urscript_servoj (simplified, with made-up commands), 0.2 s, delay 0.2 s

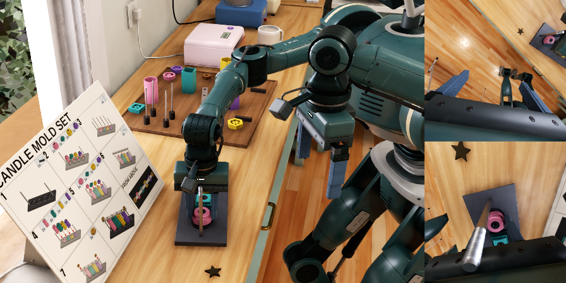R joints 87 -13 -92 45 -92 88 -16, 522 99 41, -1 -1 -100, 96 -28 0, 40. L joints 149 63 -124 104 -61 104 -143, 381 336 284, 0 0 -100, 0 -100 0, 110. Torso joints 368. Base. Camera 733 1017 786, -21 -83 -51, -97 24 0
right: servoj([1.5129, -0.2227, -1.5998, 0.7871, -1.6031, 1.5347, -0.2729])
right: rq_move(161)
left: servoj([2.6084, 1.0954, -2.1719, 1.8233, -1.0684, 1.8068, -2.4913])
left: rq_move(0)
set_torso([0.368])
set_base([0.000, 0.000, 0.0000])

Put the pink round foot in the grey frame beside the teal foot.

right: servoj([1.4960, -0.2275, -1.6090, 0.7764, -1.6105, 1.5195, -0.2787])
right: rq_move(187)
left: servoj([2.6070, 1.0945, -2.1724, 1.8214, -1.0688, 1.8061, -2.4928])
